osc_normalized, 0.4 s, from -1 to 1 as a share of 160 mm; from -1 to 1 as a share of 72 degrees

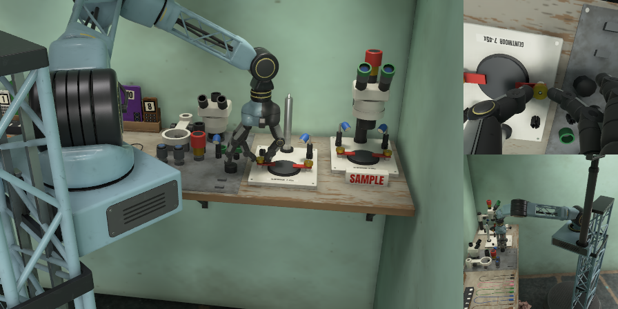R 717 208 56, 0 -1 -100, -68 73 0, 21, tips 0 -24 176, 30 95 176, 0 21 178, -30 97 176. Base. Camera -305 -753 717, 62 66 -43, 73 -69 -1

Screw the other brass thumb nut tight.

[-0.001, -0.006, 0.008, 0.003, 0.005, 0.481, 0.67, 0.000, -0.014, 0.002, 0.000, 0.000, 0.000, 0.000, 0.021, 0.002, 0.000, 0.000, 0.000, 0.000, 0.000, 0.000]
